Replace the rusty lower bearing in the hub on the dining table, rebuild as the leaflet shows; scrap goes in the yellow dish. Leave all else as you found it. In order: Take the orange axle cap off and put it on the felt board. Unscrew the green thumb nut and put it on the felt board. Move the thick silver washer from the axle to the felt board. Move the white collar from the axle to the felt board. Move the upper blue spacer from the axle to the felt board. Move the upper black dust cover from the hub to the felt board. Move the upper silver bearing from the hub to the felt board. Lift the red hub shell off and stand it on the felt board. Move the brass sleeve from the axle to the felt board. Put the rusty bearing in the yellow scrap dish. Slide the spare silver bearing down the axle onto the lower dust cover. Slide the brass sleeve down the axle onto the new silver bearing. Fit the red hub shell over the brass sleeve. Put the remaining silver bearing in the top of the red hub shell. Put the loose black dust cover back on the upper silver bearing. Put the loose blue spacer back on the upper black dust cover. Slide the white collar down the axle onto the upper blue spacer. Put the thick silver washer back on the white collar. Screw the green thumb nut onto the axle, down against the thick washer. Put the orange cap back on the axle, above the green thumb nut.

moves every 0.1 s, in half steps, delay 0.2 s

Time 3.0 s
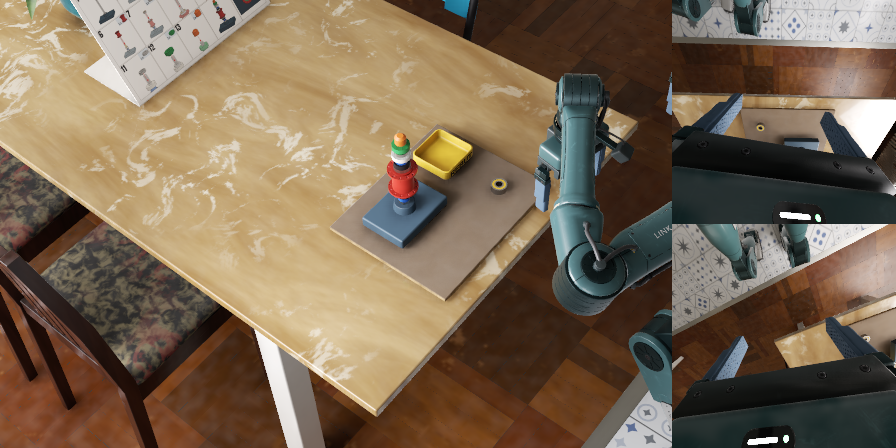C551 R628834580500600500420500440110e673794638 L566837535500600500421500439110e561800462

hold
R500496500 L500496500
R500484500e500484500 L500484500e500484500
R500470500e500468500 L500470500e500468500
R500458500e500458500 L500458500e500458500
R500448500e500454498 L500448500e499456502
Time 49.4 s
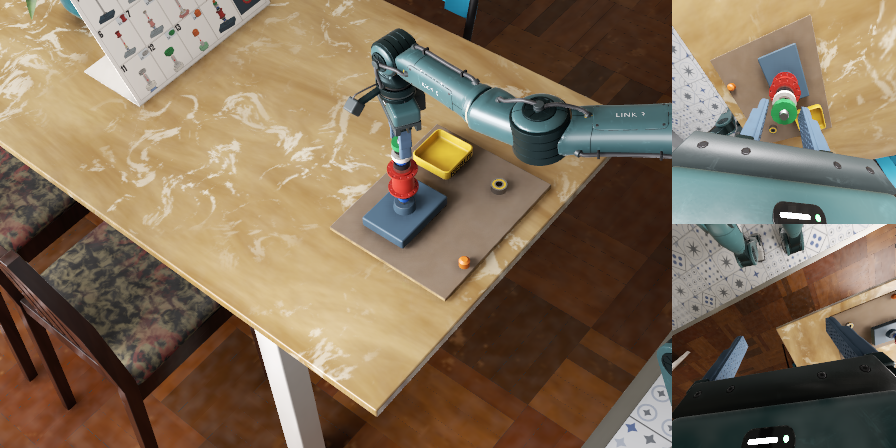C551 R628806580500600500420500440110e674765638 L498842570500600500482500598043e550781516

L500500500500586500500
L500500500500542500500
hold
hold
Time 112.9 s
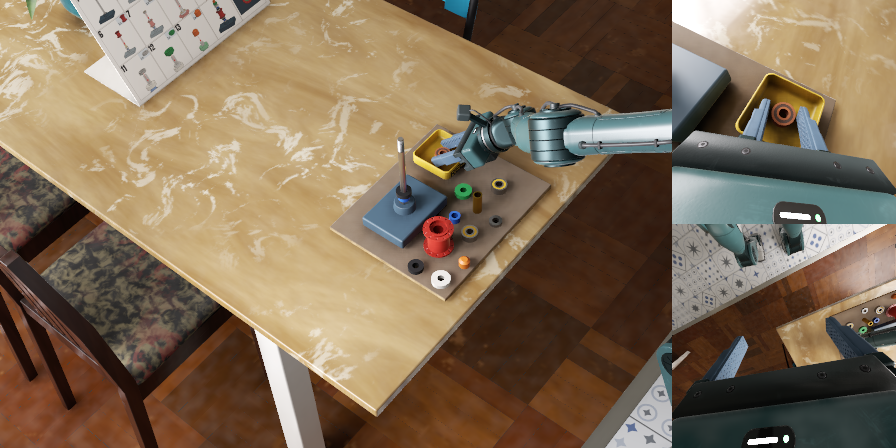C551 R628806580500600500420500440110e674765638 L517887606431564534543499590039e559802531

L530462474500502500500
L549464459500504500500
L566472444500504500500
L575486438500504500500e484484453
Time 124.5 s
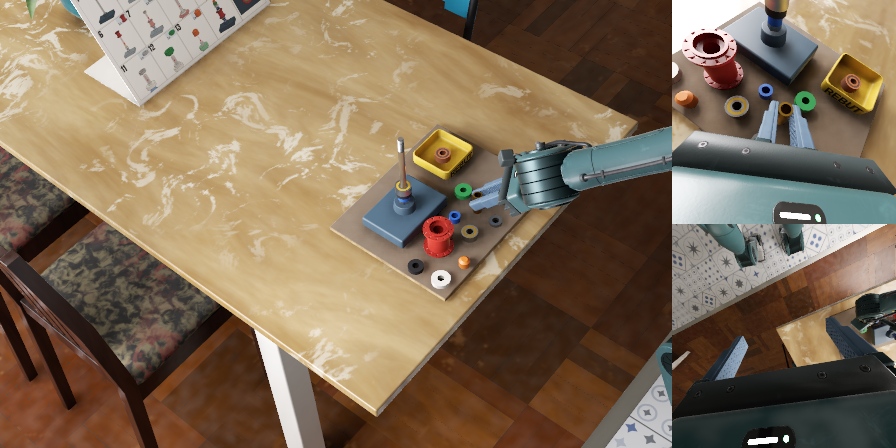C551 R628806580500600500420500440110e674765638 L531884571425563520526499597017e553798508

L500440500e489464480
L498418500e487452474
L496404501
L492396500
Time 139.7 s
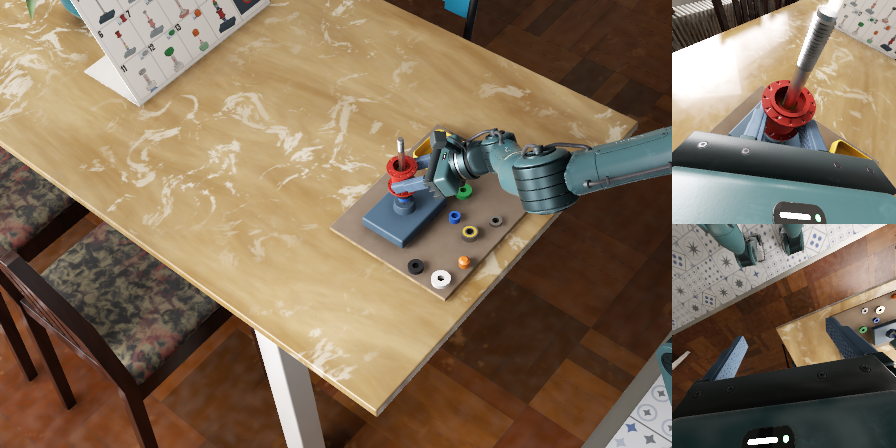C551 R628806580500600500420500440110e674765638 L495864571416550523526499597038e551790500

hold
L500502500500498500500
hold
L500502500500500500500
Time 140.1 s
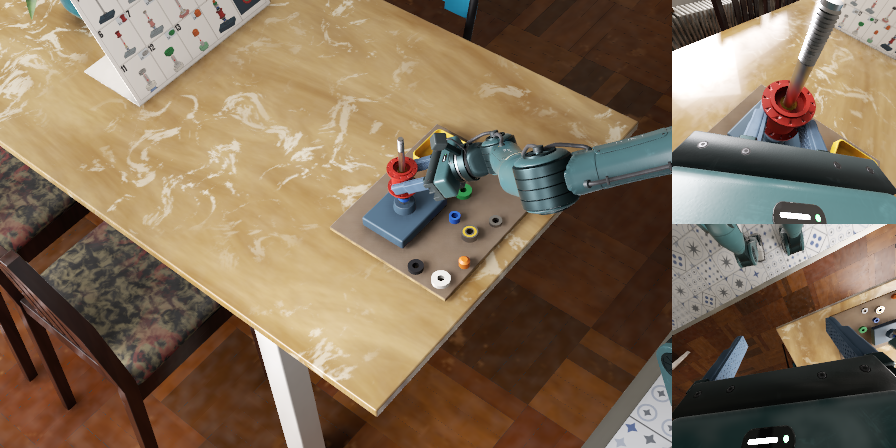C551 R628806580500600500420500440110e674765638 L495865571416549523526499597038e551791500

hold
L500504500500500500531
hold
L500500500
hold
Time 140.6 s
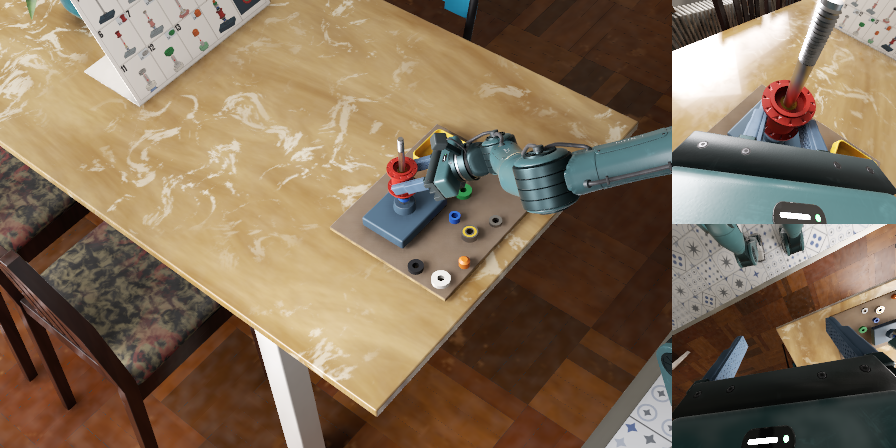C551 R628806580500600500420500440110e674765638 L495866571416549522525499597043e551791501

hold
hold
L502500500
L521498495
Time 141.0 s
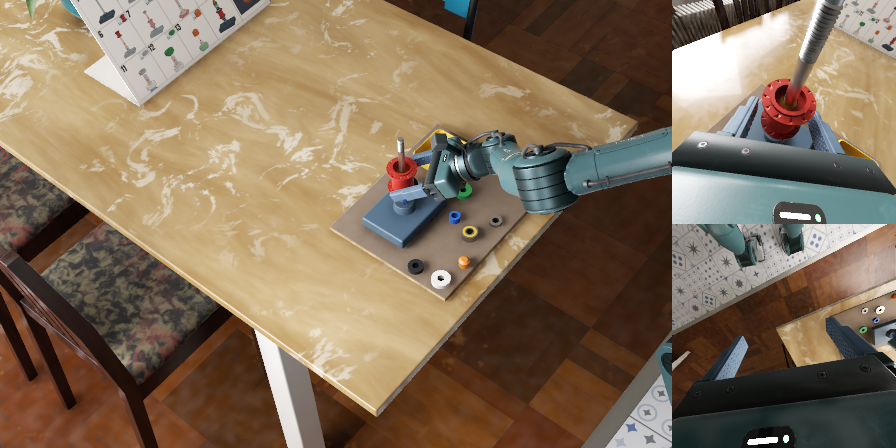C551 R628806580500600500420500440110e674765638 L495866571416549522525499597069e551791501

L545498489
L567498481501498498500
L583500477509494494500
L577500476525482483500
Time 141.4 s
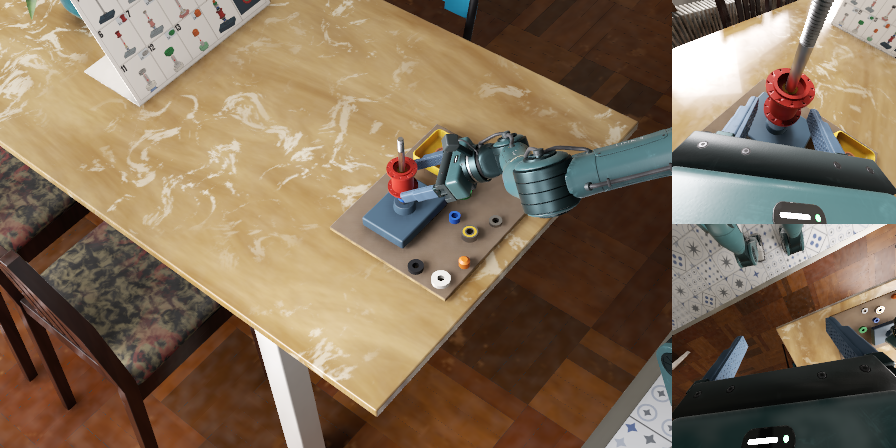C551 R628806580500600500420500440110e674765638 L502865569416549522525499597069e551791499

L560500476542470471500e502492468
L540498479548460463500
L527500485550456461500
L518502489548452463500
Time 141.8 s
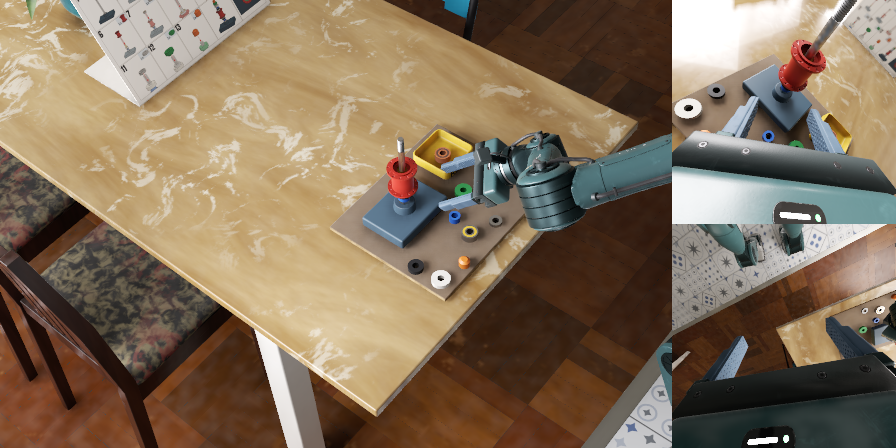C551 R628806580500600500420500440110e674765638 L517865564421558521507474596069e551791492

L514504490546450463500
L515504492543448464500
L515504492541446465500
L513506493539444465500
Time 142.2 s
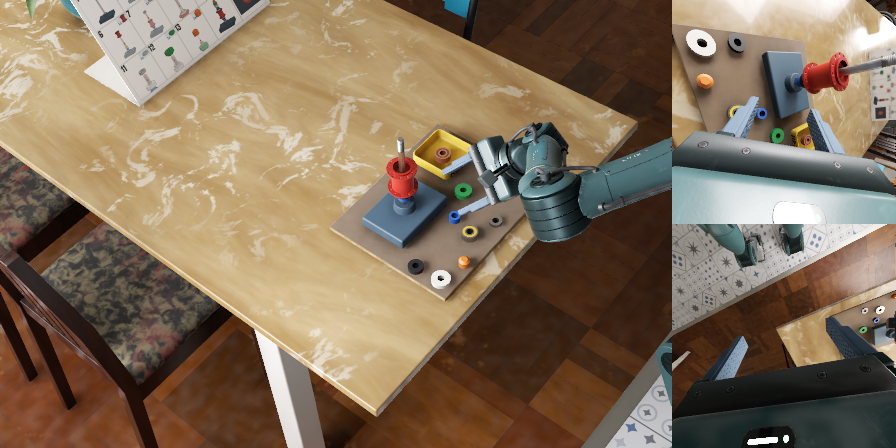C551 R628806580500600500420500440110e674765638 L521866562433572518463446576069e552789487

L511506493537442466500
L511508493532442465500
L511508493530440465500e500494498
L509508494527436468500
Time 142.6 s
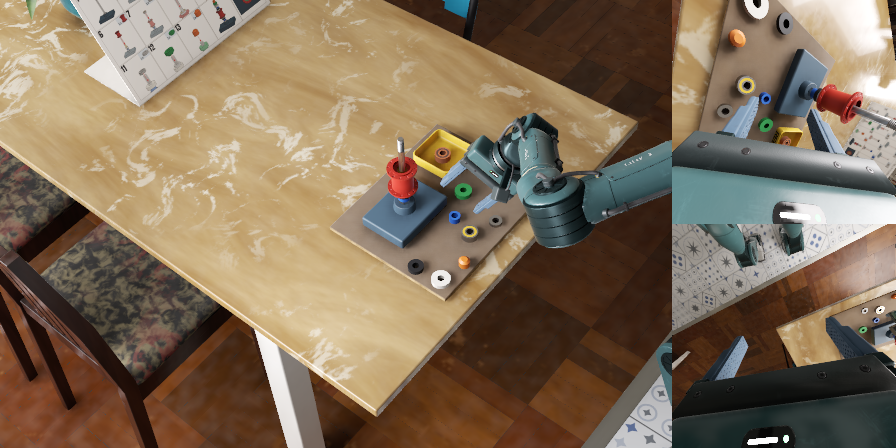C551 R628806580500600500420500440110e674765638 L523867560447583514424445534069e553789484

L509508496525434469500
L509510494521434470500
L507510494519434470500
L507512494515432471500
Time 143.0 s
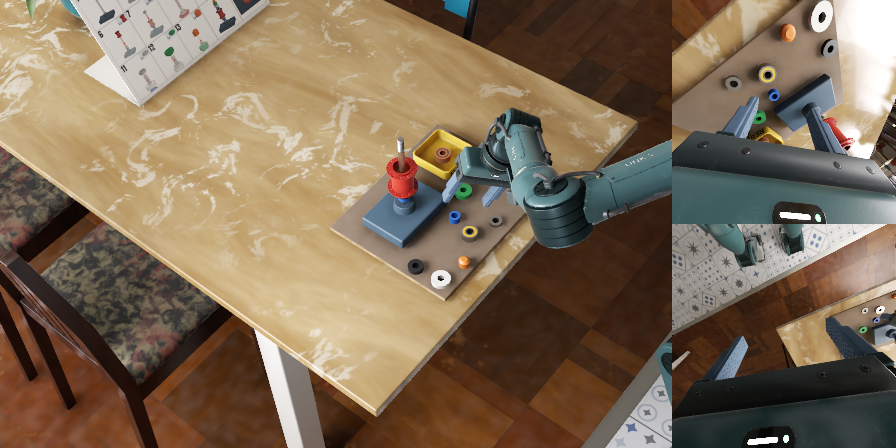C551 R628806580500600500420500440110e674765638 L526869559463592511408465482069e553789484

L506514492512430472500
L504516493510430473500
L502522491506430474500e498506515
L500528492502430477500
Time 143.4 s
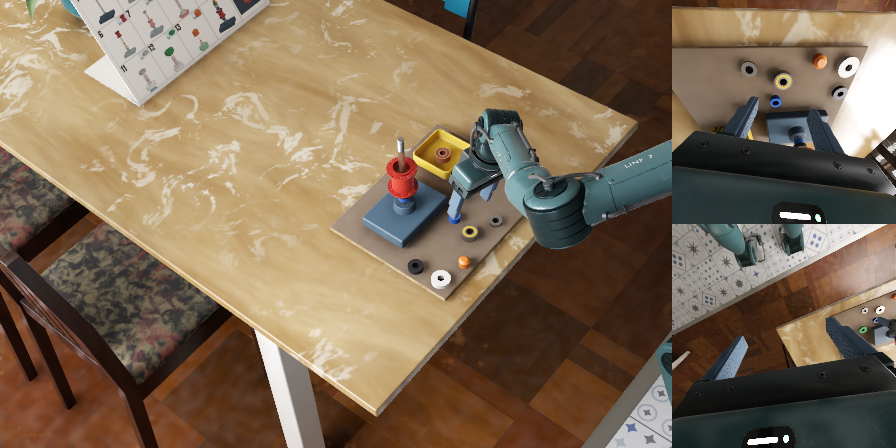C551 R628806580500600500420500440110e674765638 L527871557480598506425488435069e553791485

L500534494501434479500
L500544494500450484500
L500546498499470490500
L500534498499486494500
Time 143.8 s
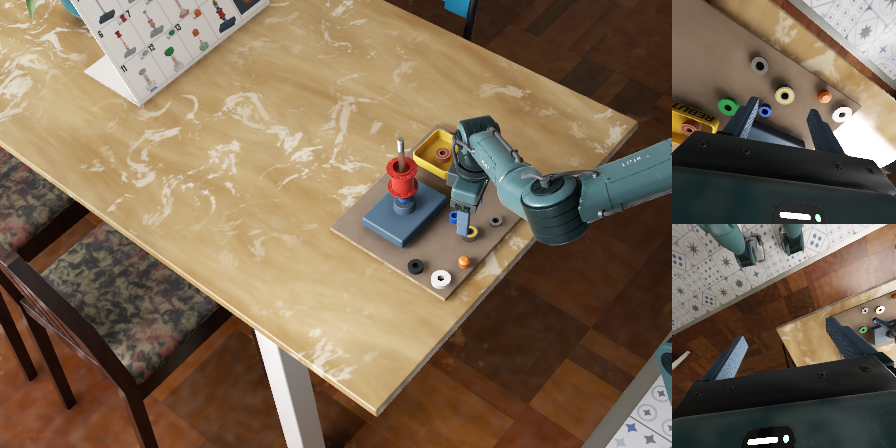C551 R628806580500600500420500440110e674765638 L527878556496600502466500406069e553793489

L500516500
L500504500
L500500498500500502500
hold
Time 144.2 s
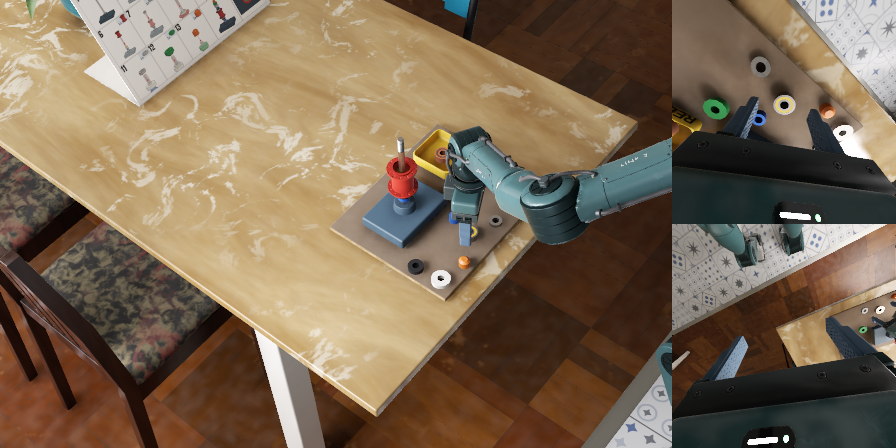C551 R628806580500600500420500440110e674765638 L527884556500600501475501403069e553797492

L500500500
L500502502500500500481
L500514500
L500524498
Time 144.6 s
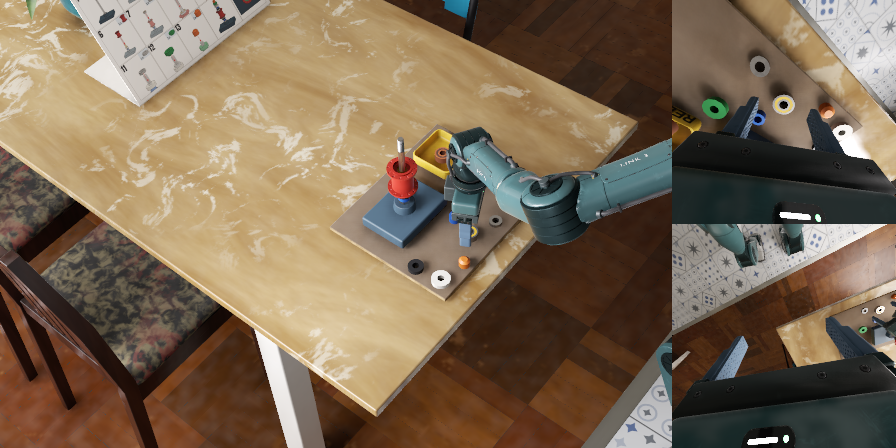C551 R628806580500600500420500440110e674765638 L527884555499600501475501403069e553797492

L500518498
L500508500
L500504500
hold
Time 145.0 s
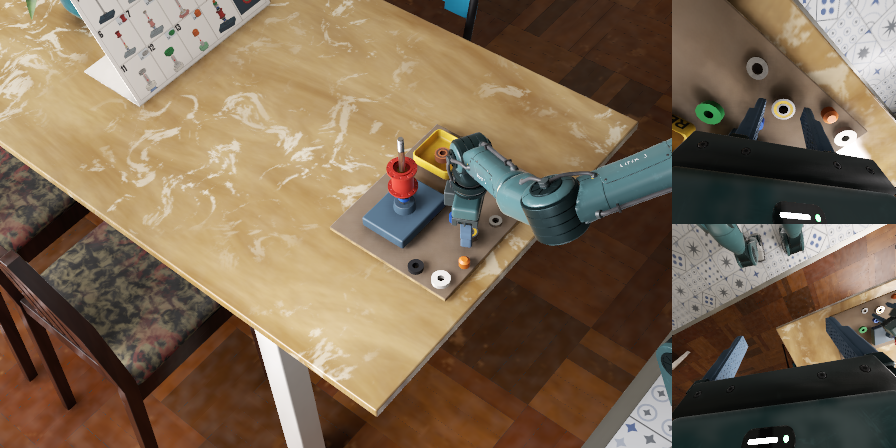C551 R628806580500600500420500440110e674765638 L527888555499600501475501403050e554799493

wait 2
L500500500500500500460
L500500500500500500460
L500500500500500500460
L500500500500500500461
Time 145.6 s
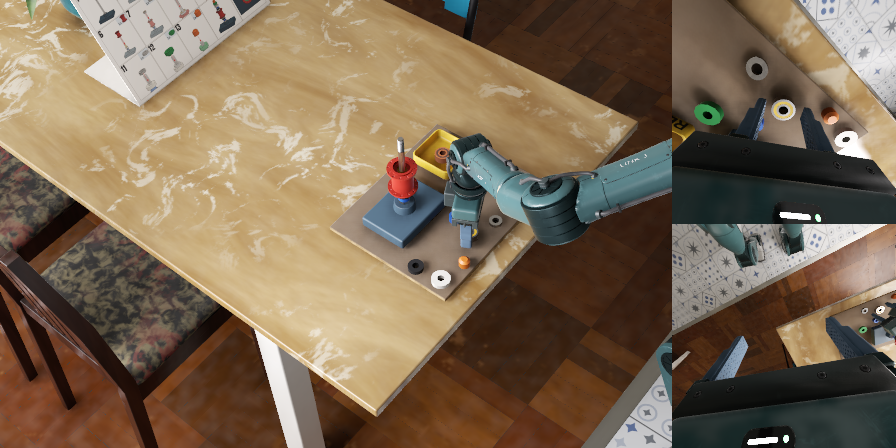C551 R628806580500600500420500440110e674765638 L527888555499600501475501403048e554799493

L500500500
hold
L500492500
L500480500
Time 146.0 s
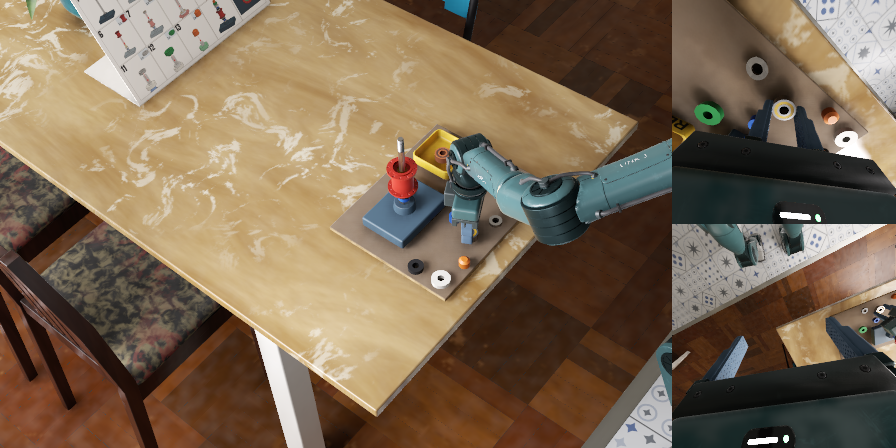C551 R628806580500600500420500440110e674765638 L527888555499600501475501403031e554799493

L500460500
L500436500
L498414500
L496400501
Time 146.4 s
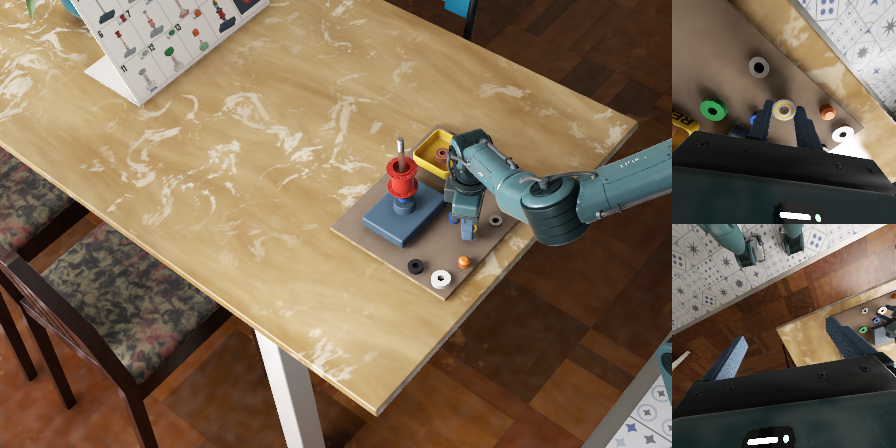C551 R628806580500600500420500440110e674765638 L527884555499600501475501403031e553797491

L493392504e494458483
L491390504e495458487
L487390507
L480392511
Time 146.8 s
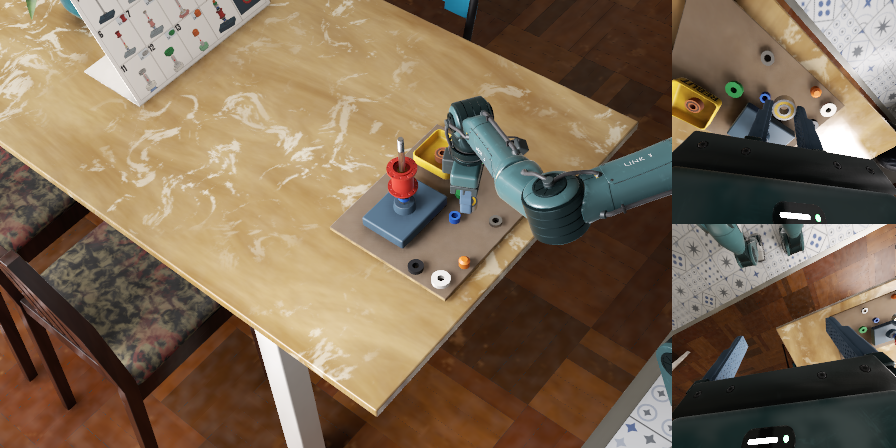C551 R628806580500600500420500440110e674765638 L526863556499600502475501403031e552789486

L471396516
L460400521
L445412528
L431426536
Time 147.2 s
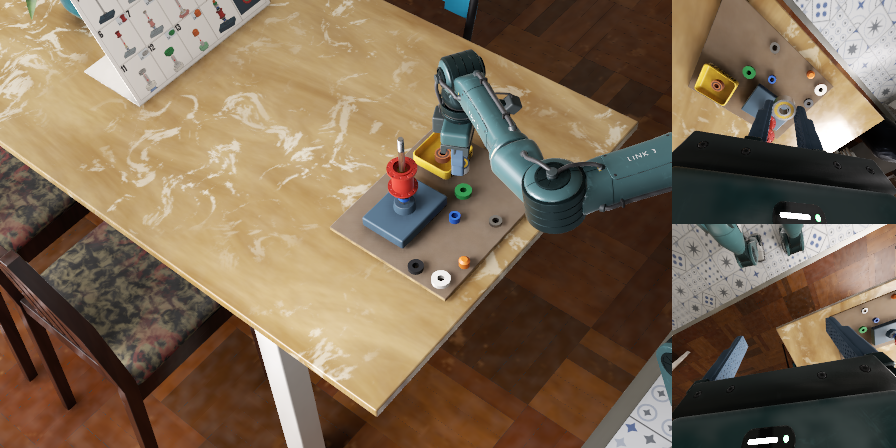C551 R628806580500600500420500440110e674765638 L522839558499600502475501403031e551783487

L424448540500500500500
L424474540
L438492532
L456500522
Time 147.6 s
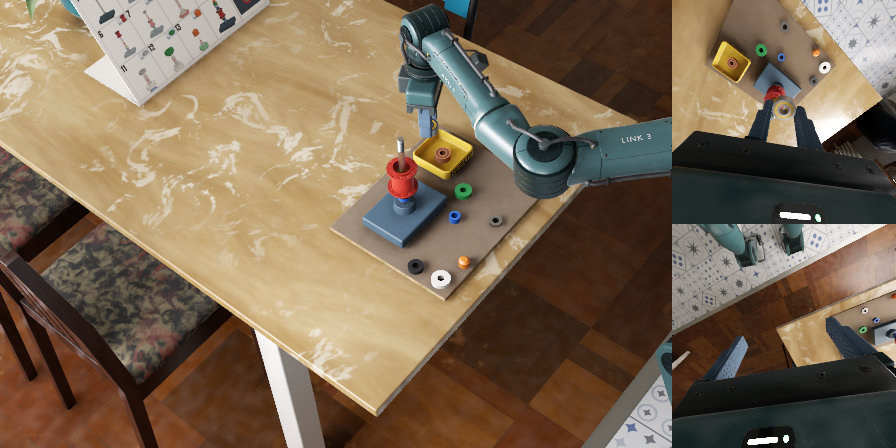C551 R628806580500600500420500440110e674765638 L508823565500600502475502403031e549779501

L472502511
hold
hold
hold
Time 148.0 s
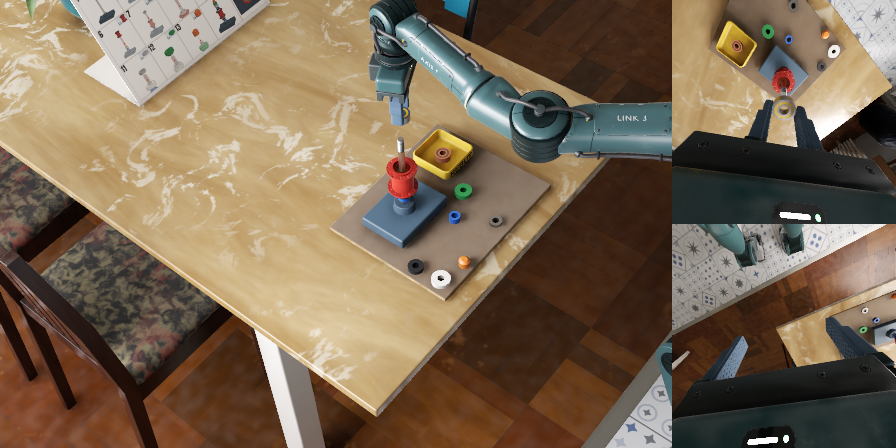C551 R628806580500600500420500440110e674765638 L498822570500600502475502403031e549777515

hold
hold
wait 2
L500514500
L500528502
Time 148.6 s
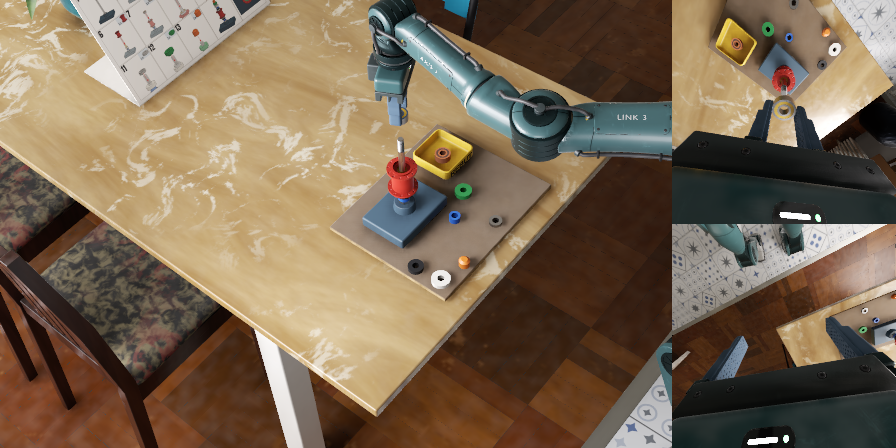C551 R628806580500600500420500440110e674765638 L498822570500600502475501403031e549777515

L499542502e500508500
L498548500e500512500
L500538500
L502526500
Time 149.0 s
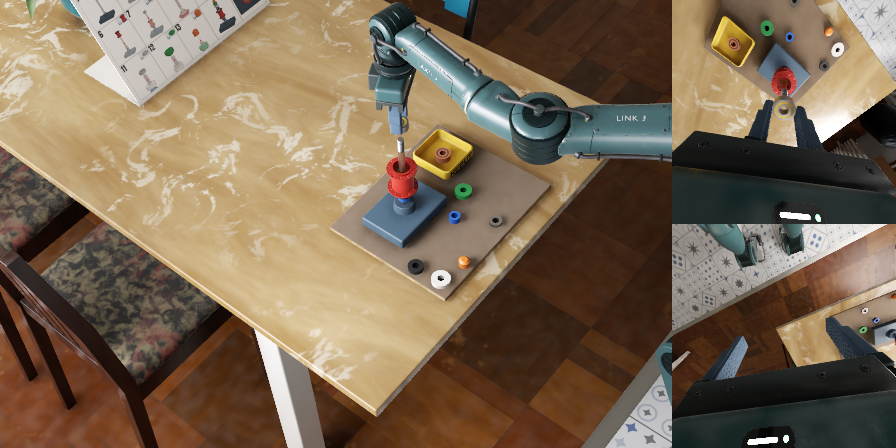C551 R628806580500600500420500440110e674765638 L498829570500600501475501403031e549779515

L500518500
L500520500
L500532502
L500546500
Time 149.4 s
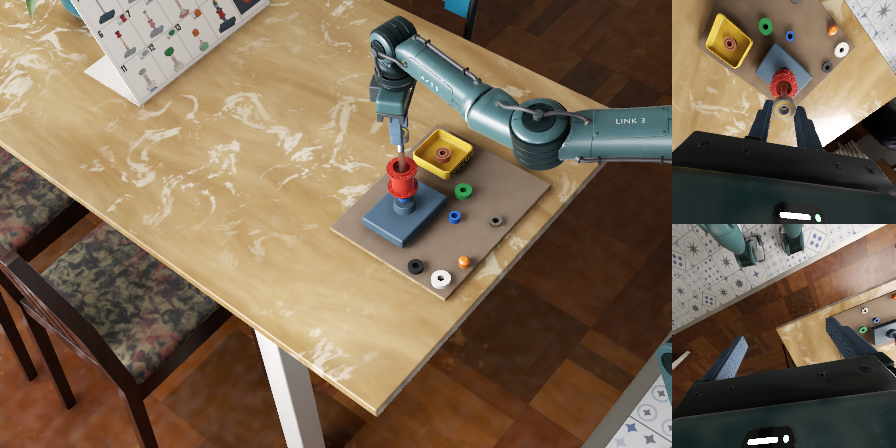C551 R628806580500600500420500440110e674765638 L498835570500600502475501403031e550781514

L500558500
L500564500
L500556500
L500542500
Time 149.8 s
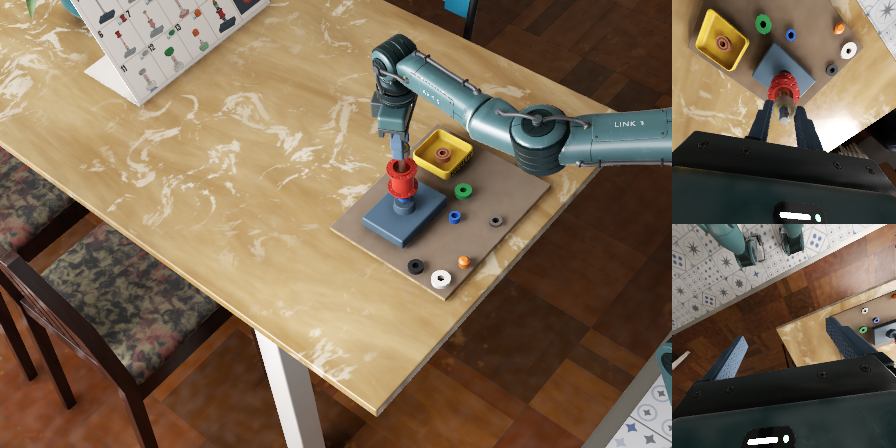C551 R628806580500600500420500440110e674765638 L498846570500600501475501403031e550786515

L500524500
L500510500
L500504500
hold
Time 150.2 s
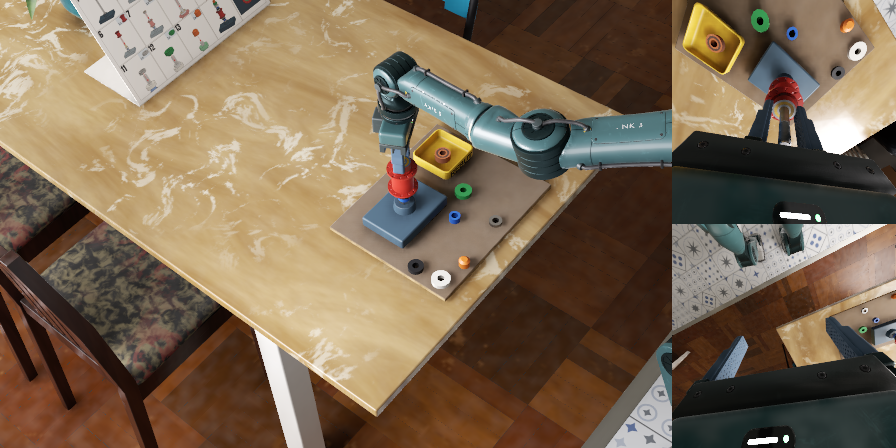C551 R628806580500600500420500440110e674765638 L498853570500600502475501403031e551790517

hold
L498504500
L496502501
L498502499
hold
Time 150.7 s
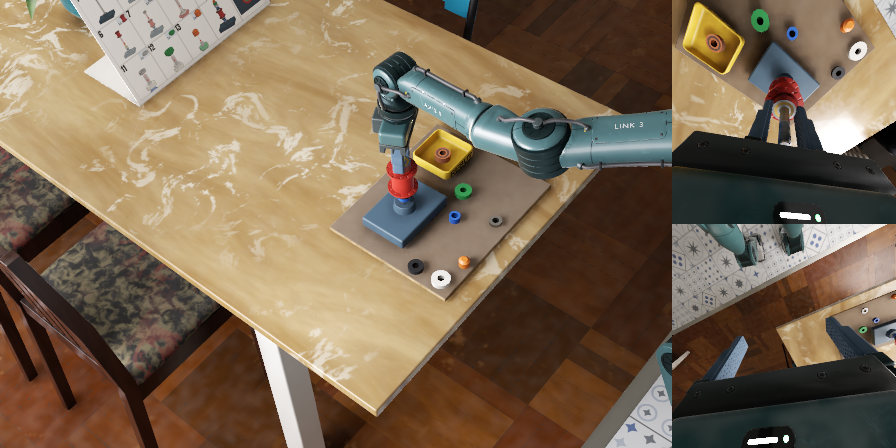C551 R628806580500600500420500440110e674765638 L498854570500600502475501403031e551790517

L500502498
L501502498
L502502500
L502502501
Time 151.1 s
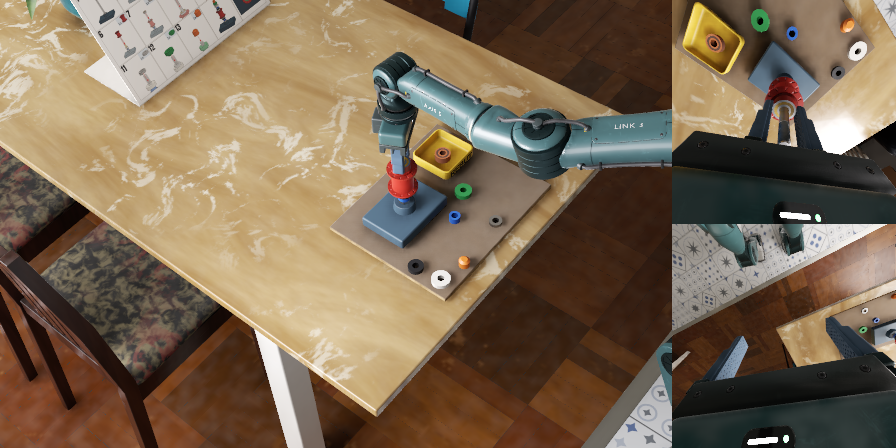C551 R628806580500600500420500440110e674765638 L498854570500600502475502403031e551790517

L503502503
L501502504
L499502504
L497502503
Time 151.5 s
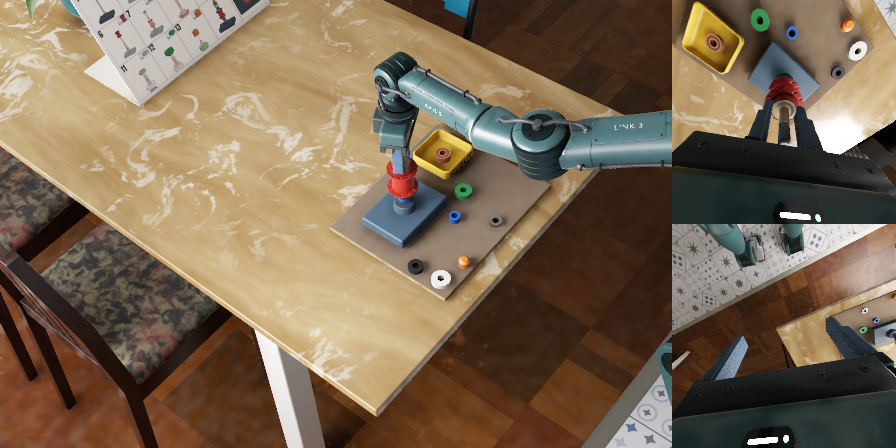C551 R628806580500600500420500440110e674765638 L498854570499600501475501403031e551790517

L496502501
L498502499
L498504500
L500504500
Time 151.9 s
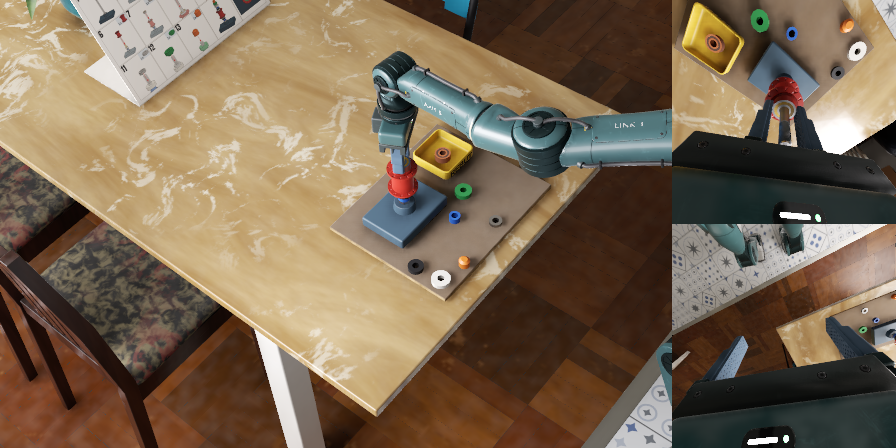C551 R628806580500600500420500440110e674765638 L498854570500600501475501403031e552790518

hold
hold
L500504502
L501502504
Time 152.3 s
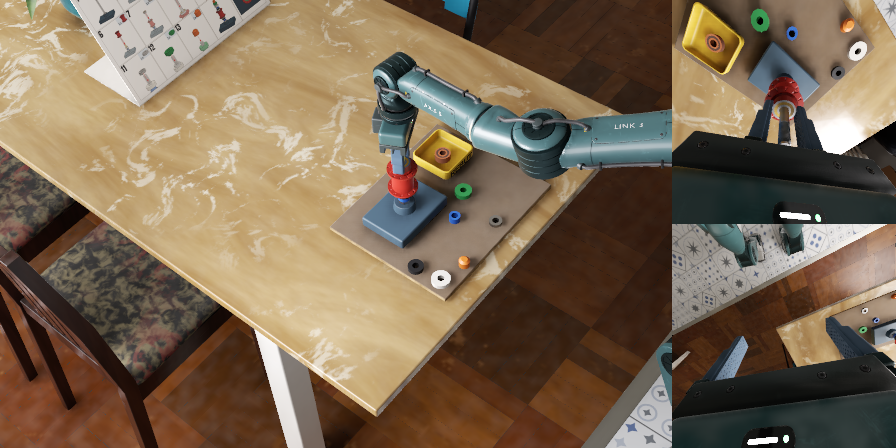C551 R628806580500600500420500440110e674765638 L498854570500600501475501403031e551790517

hold
L499502502
hold
L498502500
L500502498
hold
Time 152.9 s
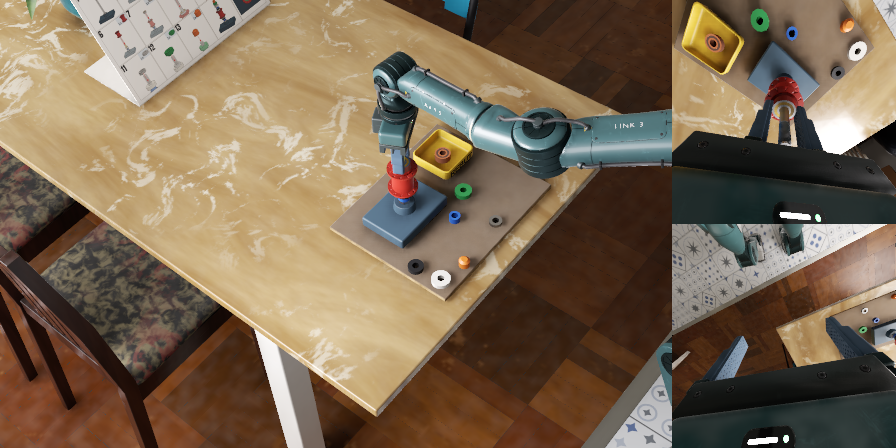C551 R628806580500600500420500440110e674765638 L498854570500600501475501403031e551790518

L501502498
L504502499
L504502501
L503502503
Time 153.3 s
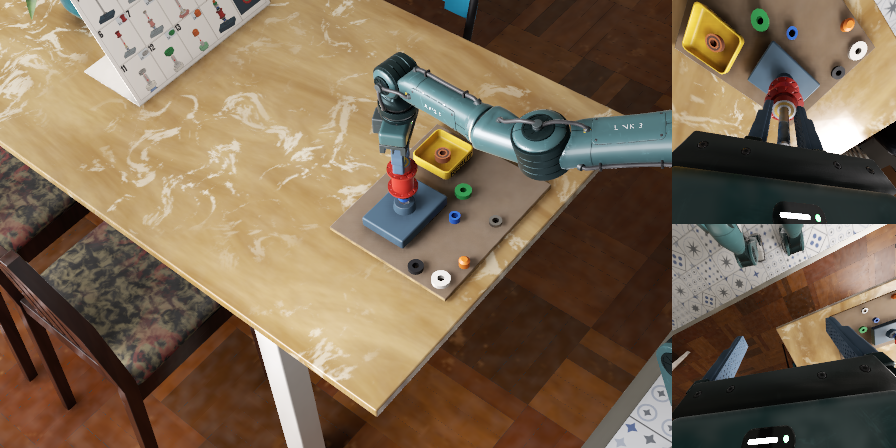C551 R628806580500600500420500440110e674765638 L498854570499600502475502403031e551790517

hold
L499500504
hold
L496498501
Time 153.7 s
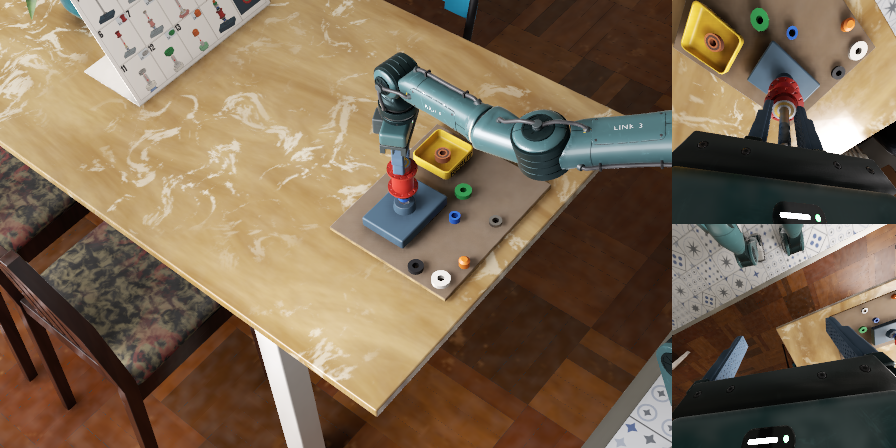C551 R628806580500600500420500440110e674765638 L498854570499600501475501403031e551790517

L498498499
L497498497
L501500496
L503500497
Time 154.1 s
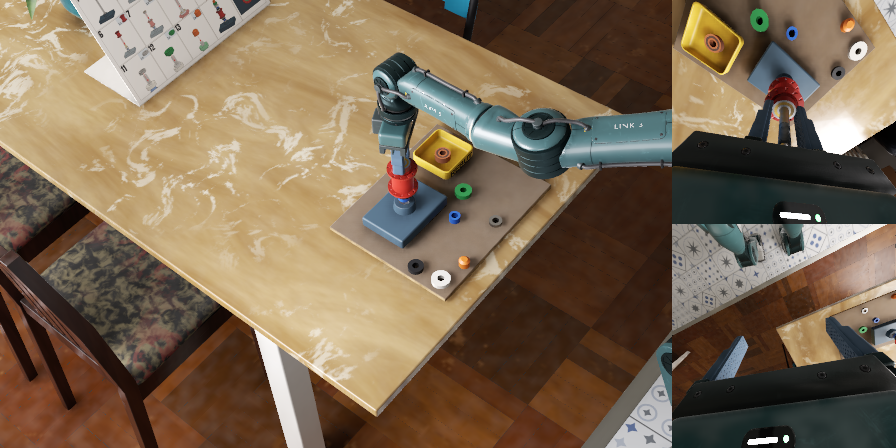C551 R628806580500600500420500440110e674765638 L498854570500600501475501403031e552790518

L502500500
L500502502
hold
hold
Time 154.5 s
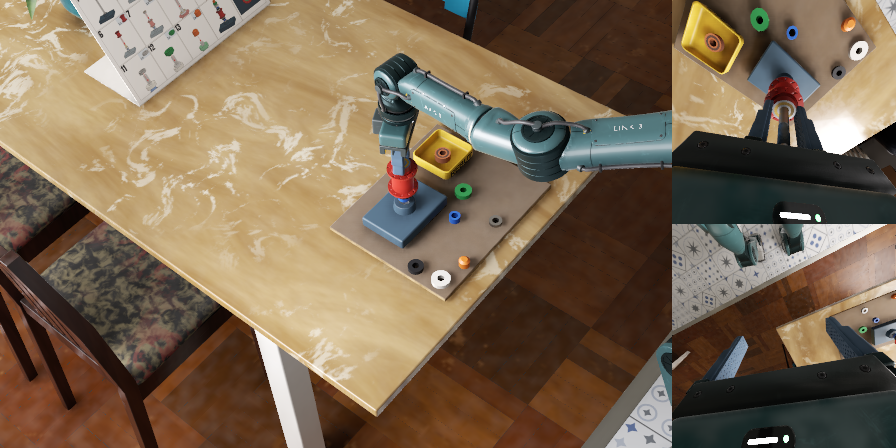C551 R628806580500600500420500440110e674765638 L498854570499600502475502403031e551790516

hold
L500502502
L500506500
L500506500
hold
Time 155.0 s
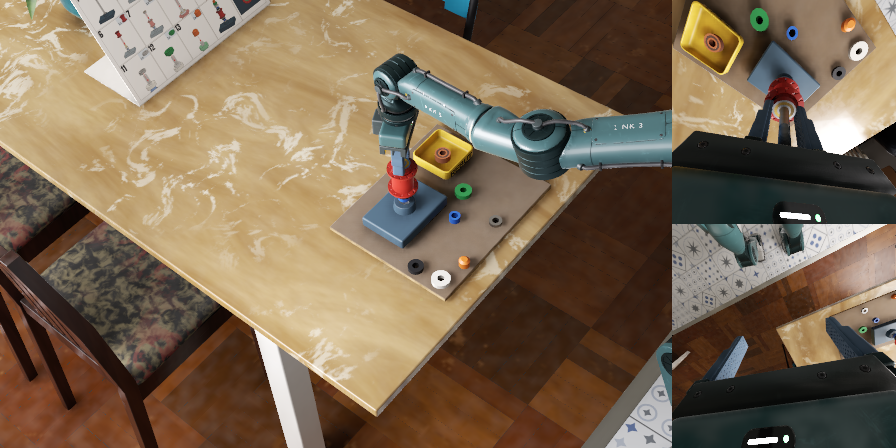C551 R628806580500600500420500440110e674765638 L498855570500600501475501403031e552790517

hold
L500504500500500498517
hold
hold
hold
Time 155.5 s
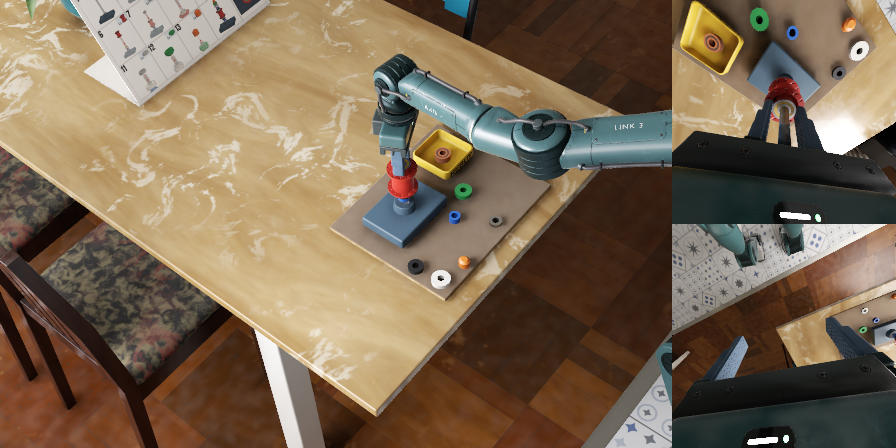C551 R628806580500600500420500440110e674765638 L498855570500600501475501403036e552791518

L510496498
L525488492
L542486477e490490430
L558488460e493488409
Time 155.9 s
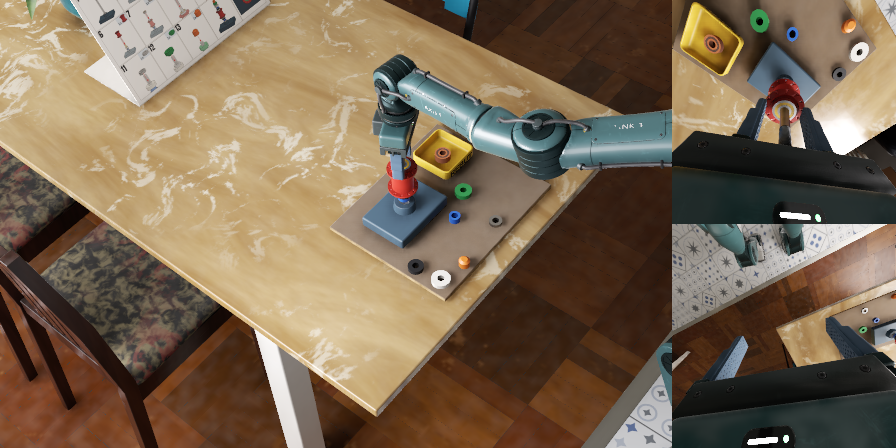C551 R628806580500600500420500440110e674765638 L499855570500600501475501403048e551791517

L553500441e499490405
L530516424
L505534420
L486550427
